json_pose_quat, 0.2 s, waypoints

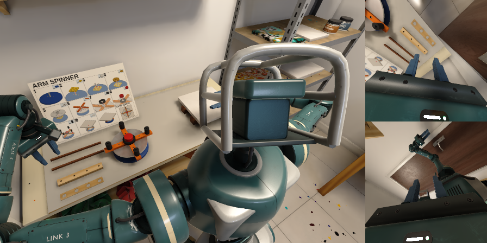R 327 -158 292, -12 99 12, -42 6 -91, 34. L 388 441 238, 0 0 -100, -55 84 0, 36. Base. Camera -115 267 771, 59 -38 -71, -50 -87 5
{"right": {"position": [0.327, -0.158, 0.292], "rotation": [0.720, -0.657, 0.098, 0.201], "gripper": 0.034}, "left": {"position": [0.388, 0.441, 0.238], "rotation": [0.001, -0.284, 0.959, 0.002], "gripper": 0.036}, "base": [0.000, 0.000, 0.000]}

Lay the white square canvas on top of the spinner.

{"right": {"position": [0.359, -0.183, 0.295], "rotation": [0.787, -0.596, 0.141, 0.076]}}
